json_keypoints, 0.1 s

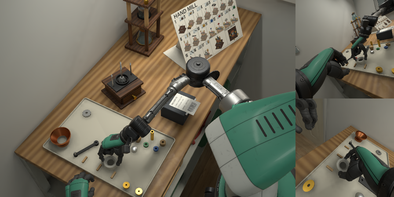R 552 -58 884, 1 29 -96, 100 -3 0, 29, tips 15 16 124, 14 78 125, 6 44 66, -9 40 58, -21 40 53. L 565 85 968, 1 -55 -83, -41 76 -51, 16, tips 15 -32 124, 21 -62 125, 4 -62 125, -13 -63 122, -28 -65 109. Base. Camera 256 473 2004, 16 -61 -78, -97 -25 -1
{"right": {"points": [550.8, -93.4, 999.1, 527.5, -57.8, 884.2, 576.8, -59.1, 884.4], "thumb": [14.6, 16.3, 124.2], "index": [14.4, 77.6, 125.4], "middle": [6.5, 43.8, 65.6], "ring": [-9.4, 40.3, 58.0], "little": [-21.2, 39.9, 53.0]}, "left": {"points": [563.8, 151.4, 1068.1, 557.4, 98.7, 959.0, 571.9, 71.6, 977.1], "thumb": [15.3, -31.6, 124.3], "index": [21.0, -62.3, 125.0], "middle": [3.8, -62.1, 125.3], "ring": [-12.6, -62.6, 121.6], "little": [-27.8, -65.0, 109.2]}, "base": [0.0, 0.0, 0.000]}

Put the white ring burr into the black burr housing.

{"right": {"points": [552.7, -103.4, 1028.2, 536.8, -68.0, 913.3, 571.6, -68.9, 913.5], "thumb": [16.4, 38.6, 120.0], "index": [17.0, 55.5, 121.3], "middle": [6.5, 43.8, 63.9], "ring": [-9.9, 41.2, 56.8], "little": [-21.1, 40.5, 51.4]}, "left": {"points": [563.6, 151.3, 1068.3, 557.2, 98.7, 959.2, 571.8, 71.5, 977.3], "thumb": [15.4, -31.4, 124.3], "index": [21.0, -62.4, 124.8], "middle": [3.9, -62.6, 125.0], "ring": [-12.6, -63.1, 121.7], "little": [-27.8, -64.2, 109.2]}, "base": [0.0, -0.1, 0.000]}
